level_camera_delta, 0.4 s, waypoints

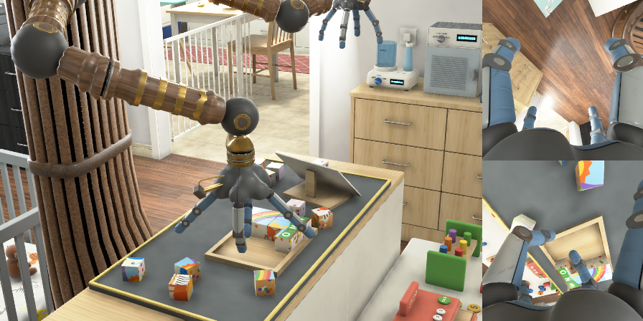R -20 709 1308, 0 100 0, 15 0 99, 47, tips 0 -33 179, 146 0 158, 0 33 179, -146 0 158. L 384 511 2456, 0 100 0, -39 0 -92, 195, tips 0 110 179, 110 0 179, 0 -110 179, -110 0 179. Base. Camera 801, -1 37 93, 100 4 0

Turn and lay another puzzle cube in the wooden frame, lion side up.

R440500460500579500499t500499500i500500500m500500500r500500500 L500500500500500500500 B500500500
